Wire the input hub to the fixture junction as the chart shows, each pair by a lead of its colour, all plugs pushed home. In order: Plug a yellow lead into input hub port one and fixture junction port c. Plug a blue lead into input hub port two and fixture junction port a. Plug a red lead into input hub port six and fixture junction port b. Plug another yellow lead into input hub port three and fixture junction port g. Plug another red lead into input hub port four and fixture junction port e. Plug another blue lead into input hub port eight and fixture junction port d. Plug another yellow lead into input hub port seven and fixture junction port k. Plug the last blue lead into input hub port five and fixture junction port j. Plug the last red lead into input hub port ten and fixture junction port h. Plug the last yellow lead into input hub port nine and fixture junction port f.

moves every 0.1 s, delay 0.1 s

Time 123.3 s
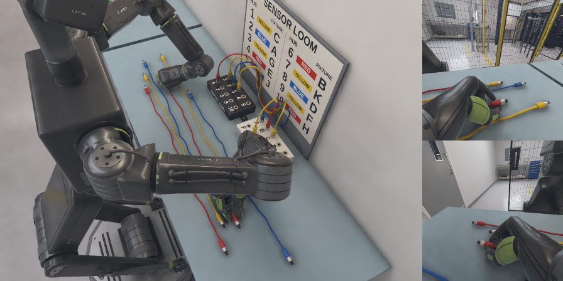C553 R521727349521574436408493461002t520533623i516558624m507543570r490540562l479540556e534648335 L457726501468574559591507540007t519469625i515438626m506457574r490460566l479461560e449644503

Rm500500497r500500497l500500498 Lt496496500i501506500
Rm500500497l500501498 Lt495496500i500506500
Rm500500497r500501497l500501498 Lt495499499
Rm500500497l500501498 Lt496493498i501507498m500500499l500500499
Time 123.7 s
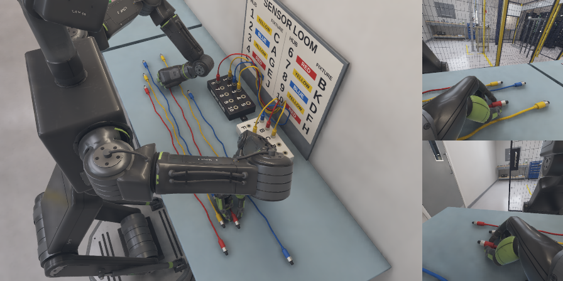C553 R520727349521574436408492461002t520534623i516558624m507544566r490540559l479540554e534648335 L457726501468574559591507540003t520468625i516442626m506457574r490460566l479461560e449644503

Lt497488496i502511496m500500497r500500497l500500498
Rt497510497m500501498r500501498l500501498 Lt498483495i503514494l501500497
Lt497485495m500500497r500500497
Lt497484495i502514494m500500497r500500497l501499497
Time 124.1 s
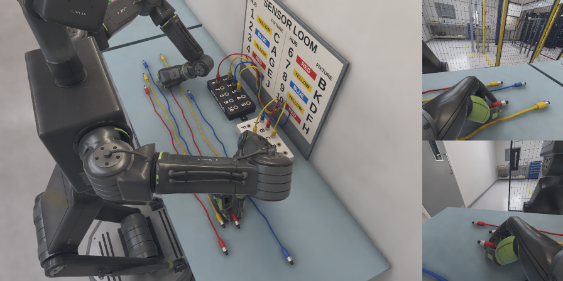C553 R520727349521574436408492461002t520534623i516558624m507544563r490541557l478541552e534648335 L457726501468574559591507540002t520467624i517443626m506457572r490460563l479461557e449644503

Rr499502499 Lm500500497
Lm500500497r500500497l500500498
Lm500500497r500500497l500500498
L498500500
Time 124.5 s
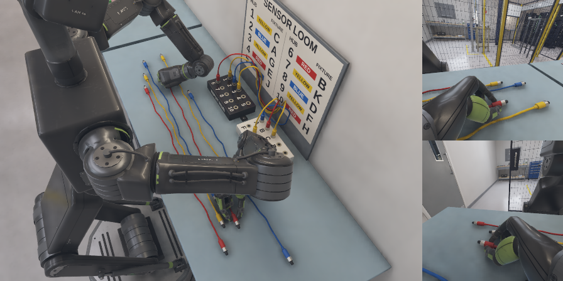C553 R520727349521574436408492461002t520534623i516558624m507545563r490543556l478542551e534648335 L457726501468574559591507540001t520466624i516443625m506457568r491460560l479461555e449644503

R499495500 L499495498m500500497r499499497l500499498
R498488501501501499500 L501487497500498498500
R498482502504504496500t498508498i501492498 L502481496501495494500t498487496i502513496m500500497l500499498
R497479502508508494500t499503499i500496499 L501479495501492490500t499491498i501508498m500499498r500499499
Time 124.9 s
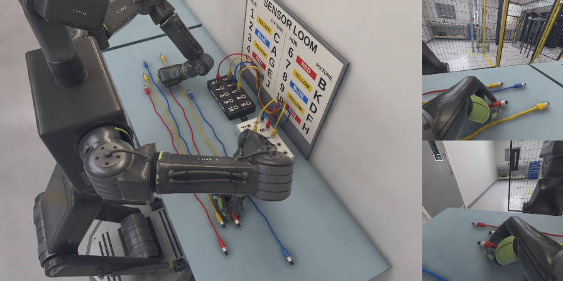C553 R520724349521574436407494463002t517534623i516558624m507545563r490543556l478542551e534645333 L457722500469575558591505542001t518466624i516443625m507456565r490459557l479460552e446641505

R498480503510510492500t500502500i500498500r500500501l500500501 L501480495500490488500t499493498i501507498r500498499l500499499
R499480503510511491500m500500501l501500501 L502480495500489486500t500493498m500499500r500498500l500499500e478481508
R500479505511511491500t501504499i501496499r500499502e496480477 L504478495500488486500m500500501l500500501
R501476505511511491500m499500502l501499501e494479476 L506476494500488486500t501492498r500500501
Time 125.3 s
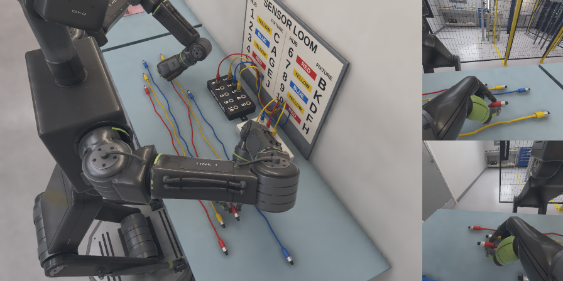C553 R520716351522580445403510477004t517533624i516559625m507545563r490543557l478542552e532637322 L458714498475580554582488555003t517467625i516442626m507455564r490458557l478459551e436633508

R503472507511512491500t501504499e493480477 L509472492501489486500
R503471508511512491500e491481477 L510470490501489486500
R505467510511511490500 L513466489500488485500
R506466510511511491500i500495499 L514466489500488486500i501508498
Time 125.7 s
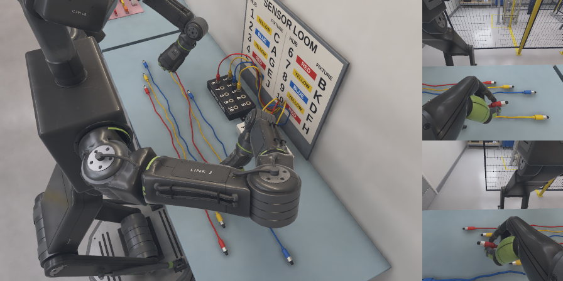C553 R522704355525586455404527498003t517533624i516559625m506545565r490542558l479541552e529628311 L463702495484584551567471568003t518467625i516442626m507456565r490458557l478459552e426627510

R508465511511511491500 L516465489501489486500
R509466511511511491500 L517465490501489486500t501492498
R513468510510511490500 L519467491500488486500m500500501
R517469510511512490500e491487488 L523469492500488485500e495487497
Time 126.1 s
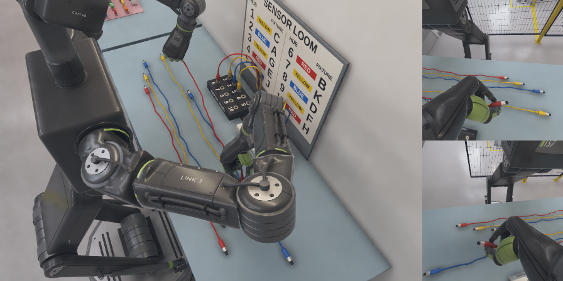C553 R526689361530588465410539519003t518533624i516559625m506545565r490542558l479541552e524622304 L471687490494587550546458578002t518466625i516442626m507456565r490458558l478459552e421622510

R523472510511512491500 L527472495501489485500
R528475509511511491500 L531475498501489486500
R536478509511511490500 L536478501500489486500
R541480509511511490500 L540480503500489485500i501509497
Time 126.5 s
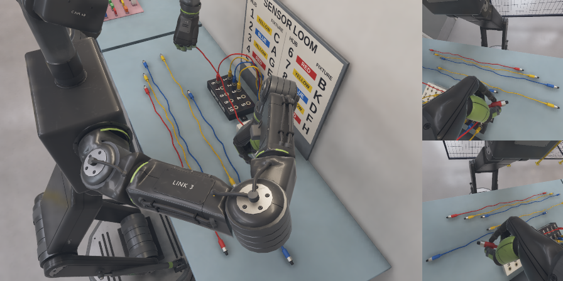C553 R537677366538589473421546541003t518533624i516559625m506545565r490542558l479541552e521619299 L484675488504586550522450584002t518466625i516442626m507456565r490458558l478459552e423618509

R544482509511511490500t502506499i501494498e499497500 L543482504501489485500e513491494
R545484508510511490500t502507499i501493498r500501499e500496503 L543484504501489485500e515491493
R544485509510511490500t502508498i501492497m500500499l500501499e502498505 L543485503501488485500t501490497i501510497m500500499e516493493
R541486512511511490500t501510497i501490496e503500506 L542487501500489485500t502489496i502511496m500500498r500499499l500499499e517495493
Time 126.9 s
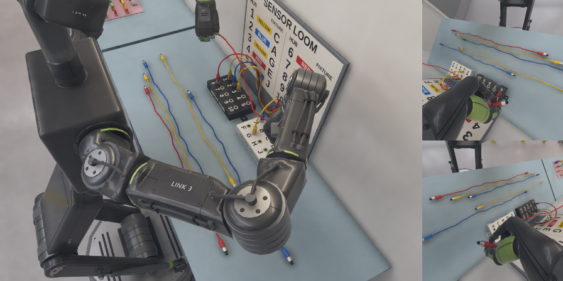C553 R558670370546586480437548561003t519534624i516559625m506545565r490542557l479541552e521618300 L504668490514584552495448585002t518466625i516442626m507456565r490458558l478459552e429614506

R535488519511510490500t501511497i502489496m500500498r500501499e505500510 L543489494500490486500t502487496i502512496
R526491526509509491500t501512496i502488496e507498516 L542492486501491487500t501486496i502514495m500499498
R510497536505505494500e508494524 L538497474501494492500t500485495i502515494r500500499
R496503543503502497500r500500499 L533503464500498496500
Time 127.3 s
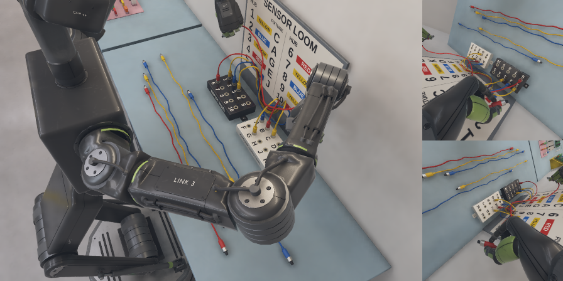C553 R572666380554583485453545576002t519534624i516558625m506545563r490543557l478542551e524617307 L523663486522581555473451583002t520466625i516442626m507455563r490457557l478458551e440611500

R488513544503500499500l500500499 L526514461498500496500
R486521538506500500500t500511497 L520522466496500495500
R488526526512501501500t500509497i501490497m500501500 L512526477493499491500
R492528514517501501500t500511497i502489496e502521486 L505528486489499487500e493518512
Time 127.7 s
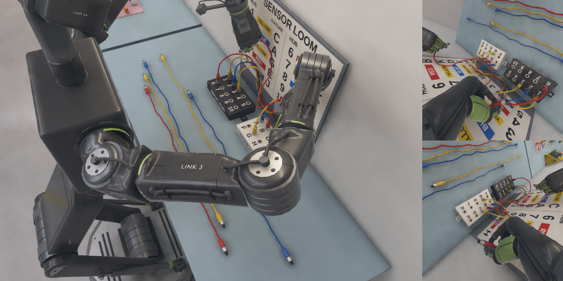C553 R568673398555583490455539580002t519534624i516558625m506545563r490543556l478542551e528620314 L535671471526581552469456584002t520465624i516442626m507455563r490457556l478458551e449615497

R494531506519501500500t500513496i502488496e500524479 L500530492488499486500
R495534503519501501500 L499533495488498486500
R496537500518502501500i502487496 L498537498487498487500
R497539499516502501500i502487495 L497539500488499488500t499487496i502514495
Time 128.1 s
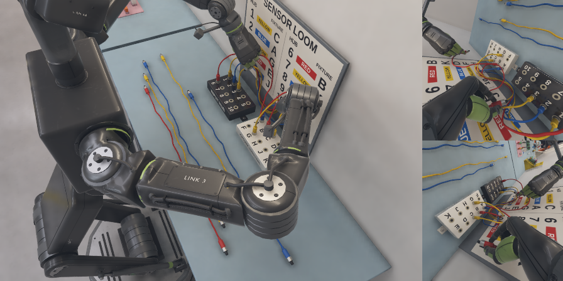C553 R566687402553584512456515589002t519535624i516558625m506545563r490543556l478542551e527632305 L537685467542583538460479589002t520465624i516442626m507455563r490457556l478458551e443625504

R498535498513501501500t501511497i502489496 L496535500491499490500t499489497i502512496
R498530498510501500500t500506498i501493498 L496530500494499493500t498493498i501508498
R497525498507500500500t499505499i501495499m500499501r500500501l501500501e499514497 L497525499496500495500t499494498i501507498m500501501
R497521499e502511501 L498521499r500500501e501512501
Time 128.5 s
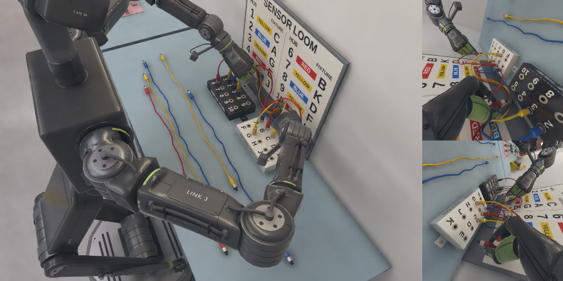C553 R566702402553581525458499591003t520534624i516558625m506545563r490543556l478542551e526642300 L536700467552581528457496590003t520466625i516442626m507455563r490457556l478458551e439636508

R498515499501500500500m500499502r500499502l501499502e502509502 L498516500499500499500m500501502l501501501e504507499
R499511500t500506498 L498511500t499493498e503504499
R499506500 L498505499
hold
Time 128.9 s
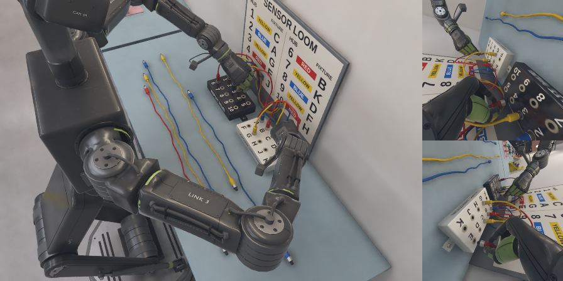C553 R566709402552581527458497591002t519534624i516558626m506544564r490542558l479541552e526644301 L536706467553580527457498590002t519466625i516442626m507456565r490457557l478459552e440638507

L499499499
hold
hold
hold
hold
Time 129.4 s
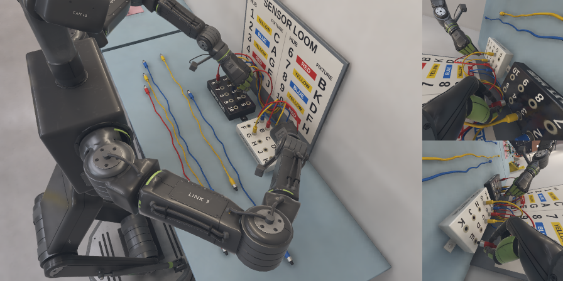C553 R565709402553581527458497591002t519534624i516558626m506544565r490542558l479541553e526644301 L536707467553580527457498590002t519466625i516442626m507456565r490457557l479459552e440638507

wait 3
R498500499502500500500 L498503498503500501500
R497502499503500501500 L497506497504501501500
R497503499 L498505497503501501500
R498502500 L498503499
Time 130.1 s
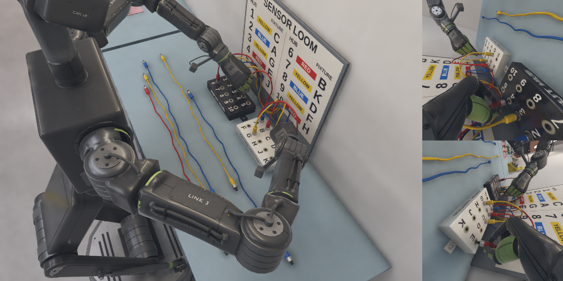C553 R565710401552581529458495591002t519534624i516558626m506544565r490542558l479541553e526646300 L536708466552580530458494590002t519466625i516442626m507456565r490457557l479459552e441638507

R499502500501500500500 L499502500
R499502500 L499502501
R501501501 L501501501
R502500501 L502501501
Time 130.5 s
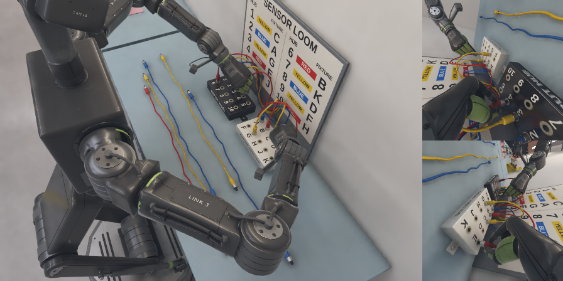C553 R565711401552580530458494591002t519534624i516558626m506544565r490542558l479541553e526647300 L536710467552580530458493590002t519466625i516442626m507456565r490457557l479459552e442638507

R502500501 L502501501r500500501
R501500501500500499500 L501501501501500499500t499492498i501508497
R497501499502501495500 L497501499503500495500t500491498i502510497r499500500
R493501497504501490500 L492502497504500491500t500489497i502511496m500499499r499500499l500499499
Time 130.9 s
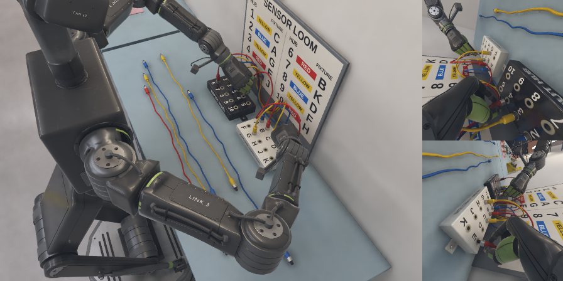C553 R566711402553579530458494591002t519534624i516558626m506544565r490542558l479541553e526647300 L537710467553579531458493590002t519466625i516442626m507456565r490458558l479459552e441640507

R491502496505500489500i501493497 L490503496504500489500t500488496i502512496r500499498
R490503496505499490500t501508498i501491497r500500499 L490504497505500489500t501486496i502515495m500499498
R493503497503499493500t501510497i501490496m500501499r500501499l500501499 L493503498504500492500t501485495
Rt498512496i502489496r500501498
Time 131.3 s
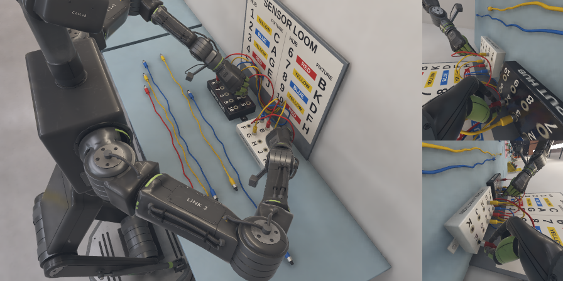C553 R563712400564568535457494590002t518534624i516558625m506544565r490542558l479541553e523651295 L534710466564568536457493590002t519466624i516442626m507455563r490457556l478458551e434651509

Rt498513496i502488496 Li503516494
Rt499514495i502487495m500500499l500500499
R499500500500501500500
hold
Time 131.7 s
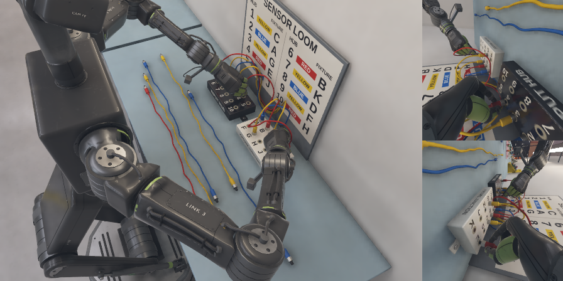C553 R563712401565567536457494590002t516534624i516558625m506545563r490543556l478542551e523652295 L534710466565566536457493590002t519466624i516443626m507455563r490457556l478458551e434651509

R500501500499500500500t500513496i502488496 L499503501
R500503501498500499500 L499504502499499501500
R500505500498500500500i502487496 L499505502
R500505499498500500500i502487495 L498506502
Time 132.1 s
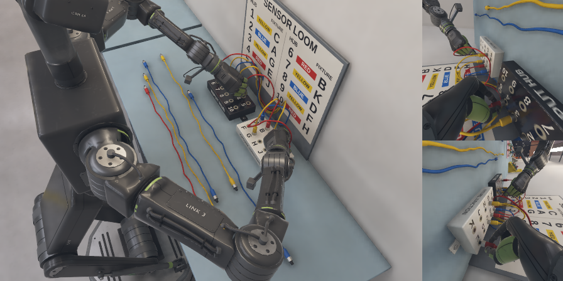C553 R563713401566567535457495590002t515535624i516558625m506545563r490543556l478541551e523652296 L534711466565567536456494590002t519466624i516443626m507455563r490457556l478458551e434652509

R501504499t501513496
hold
L499505502
Lt503486495
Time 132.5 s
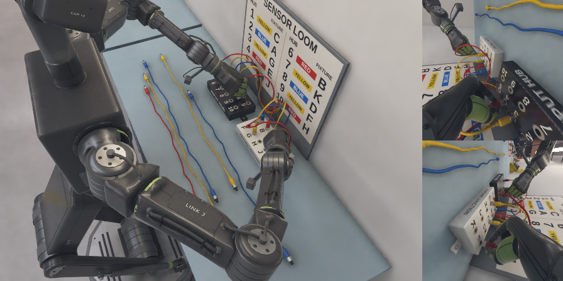C553 R563713401566567534457496590001t514535624i516558625m506545563r490543556l478541551e523653296 L534711466565567536456494590002t518466624i516443626m507455563r490457556l478458551e434652509

hold
Rt502514495i502486495 Lt503485495
R500504499t503523491i504477490 Lt504476491i505524489m500501501
Rt504529487i506472486 Lt504470487i506530485
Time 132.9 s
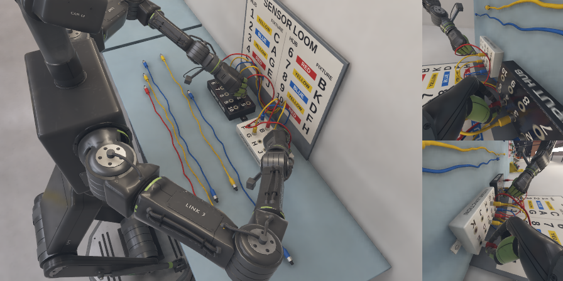C553 R563713401566567534457496590001t514535624i516558625m506545563r490543556l478541551e523653296 L534711466565567536456494590002t519466624i516443626m507455563r490457556l478458551e434652509

R501507498t504529487 L498508502500500500500t504470486
R502510496i505472486 L498512503t504470486m500500499
R502513496 L498514504i506530484
R503515495499501500500 L498516505
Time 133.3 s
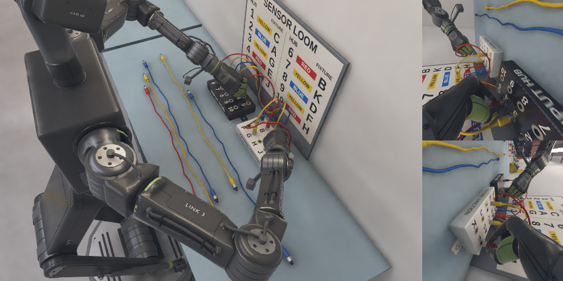C553 R563714401566566535457496590000t513537623i516557625m506545563r490543556l478541551e523653296 L534712466566566536457495590000t519465624i516443626m507455563r490457556l478458551e433653509

R504514495 L499513505
Lt500471487
hold
hold
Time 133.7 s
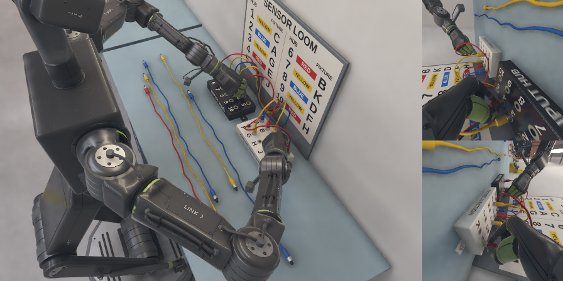C553 R563715400566566536457495590000t512538623i516558625m506545563r490543556l478541551e522655296 L534713466567565536457495590000t518463624i516442626m507455563r490457556l478458551e433654509

hold
R503506498 L499508503
R502503498499500500500t504519493i504480492 L499504502500500501500t501480492i504524490
R501501499t501506498i501493498 L499502501501500500500t500493498i501509498
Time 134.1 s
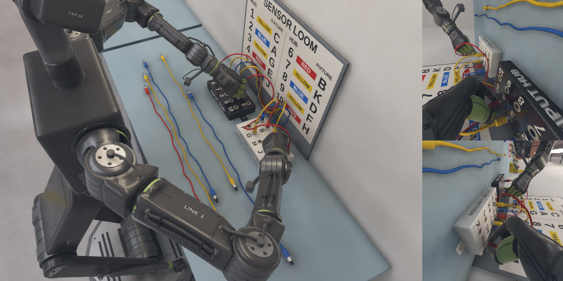C553 R563715400566566535457495590000t512537623i516557625m506545563r490543556l478541551e522655295 L534713466567566536457495590000t517463624i516441626m507455563r490457556l478458551e433654509

R499499499500500499500t499499500i499501500 L499499500501500500500t499501500i499499500
R499498499t499496500i494504500 L498500499500500500500t499503500i498497500
Rt500495500i498505500 L499499499t499505500i499495499
R499496499t502492501i498507500m500498503r500498504l501499504 L498497499t499508500i500493499m500501505r500502503l501502502
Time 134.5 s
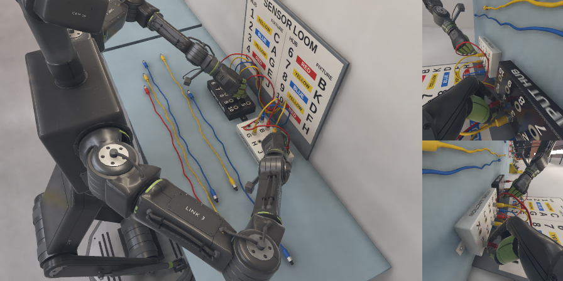C553 R563715400567565536456495590002t512535623i516560625m506545563r490543556l478541551e522655294 L534713466567565536457495590004t517466624i515438627m507455563r490457556l478458551e432654510

R497496498i498507500m500497505r500499504l500499503 L497496499t498508500i499495499m500501504r500501503l500501503
R495494497t503496501i499504500m500499507r500498507l501498506 L495494498t499504500m499501508r500502506l501502506
R492491497i500501500m500500504l500499503 L492490496i500501500m499500504r500501503l500501505
R488485495t501499500i500498500m500500503r500500504l500500503 L488484494t499499500l500500503
